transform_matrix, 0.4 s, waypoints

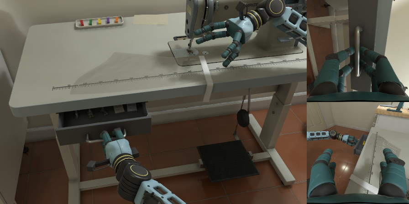R 533 -165 228, 44 83 -34, 89 -44 8, 112, tips 19 -66 131, 19 66 131, -19 66 131, -19 -66 131. L 688 153 24, 82 -52 -26, 18 -19 96, 3, tips 19 8 131, 19 -11 131, -19 -7 131, -19 7 131. Camera 239 581 680, 43 -63 -65, -83 -56 0
right matrix: 0.087 0.894 0.440 0.533 0.341 -0.441 0.830 -0.165 0.936 0.078 -0.344 0.228; gripper: 0.112; thumb: 0.019 -0.066 0.131; index: 0.019 0.066 0.131; middle: -0.019 0.066 0.131; ring: -0.019 -0.066 0.131
left matrix: 0.546 0.185 0.817 0.688 0.836 -0.188 -0.515 0.153 0.058 0.965 -0.257 0.024; gripper: 0.003; thumb: 0.019 0.008 0.131; index: 0.019 -0.011 0.131; middle: -0.019 -0.007 0.131; ring: -0.019 0.007 0.131

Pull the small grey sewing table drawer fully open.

right matrix: 0.086 0.894 0.440 0.533 0.342 -0.441 0.830 -0.165 0.936 0.079 -0.344 0.228
left matrix: 0.545 0.185 0.818 0.680 0.836 -0.188 -0.515 0.163 0.058 0.965 -0.257 0.023; gripper: 0.000; thumb: 0.019 -0.020 0.113; index: 0.019 0.029 0.102; middle: -0.019 0.029 0.102; ring: -0.019 -0.029 0.102
